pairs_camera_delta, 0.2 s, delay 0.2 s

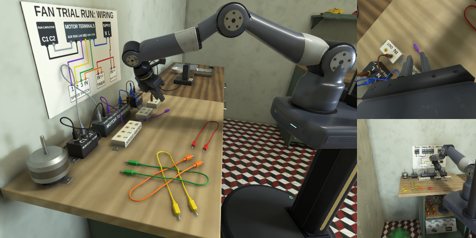R -82 -92 864, 33 58 74, 73 33 -60, 22. Base. Camera 388, 6 -89 -44

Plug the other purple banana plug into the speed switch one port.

position x=+3 y=+18 z=+13 rotation rx=+4.8 ry=+2.3 rz=-3.1 | base forward=+0 left=+0 turn_left=+0.0
